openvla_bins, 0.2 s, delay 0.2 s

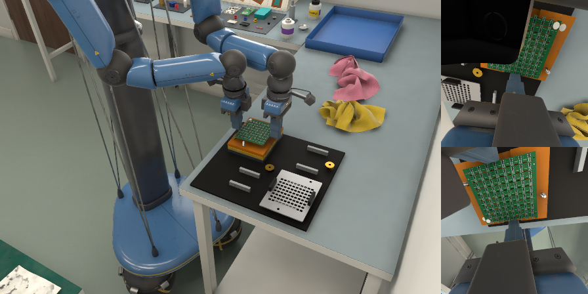R 51 -70 1242, 8 71 70, -49 64 -59, 0. L 166 -41 1199, 1 81 59, 49 -52 70, 0. Base. Camera 822, -5 -76 -65

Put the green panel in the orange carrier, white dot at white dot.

128 128 128 128 129 129 0 128 128 128 128 129 128 1 128 128 128
